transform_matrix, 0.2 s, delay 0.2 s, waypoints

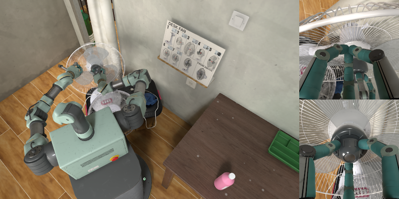R 667 -211 779, 95 -9 -30, -27 -73 -63, 39, tips 0 -26 145, 25 13 146, -24 14 146. L 728 -101 829, 74 -47 -48, 41 -26 88, 0, tips 0 7 146, 7 -4 146, -6 -4 147. Base. Camera -399 -68 1949, 47 -26 -84, -48 -88 0
right matrix: 0.158 -0.266 0.951 0.667 -0.673 -0.734 -0.093 -0.211 0.722 -0.625 -0.295 0.779; gripper: 0.039; thumb: 0.000 -0.026 0.145; index: 0.025 0.013 0.146; middle: -0.024 0.014 0.146
left matrix: 0.541 0.407 0.736 0.728 0.841 -0.262 -0.473 -0.101 0.000 0.875 -0.484 0.829; gripper: 0.000; thumb: 0.000 0.007 0.146; index: 0.007 -0.004 0.146; middle: -0.006 -0.004 0.147
base: 0.000 0.000 0.000

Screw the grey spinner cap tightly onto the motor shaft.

right matrix: -0.146 -0.274 0.951 0.667 -0.982 0.153 -0.107 -0.211 -0.116 -0.950 -0.291 0.779; gripper: 0.024; thumb: 0.000 0.006 0.127; index: -0.016 -0.009 0.116; middle: 0.016 -0.009 0.115
left matrix: 0.540 0.407 0.737 0.728 0.842 -0.261 -0.473 -0.101 0.000 0.875 -0.483 0.829; thumb: 0.000 0.003 0.145; index: 0.003 -0.002 0.144; middle: 0.000 -0.002 0.145
base: 0.000 0.000 0.001
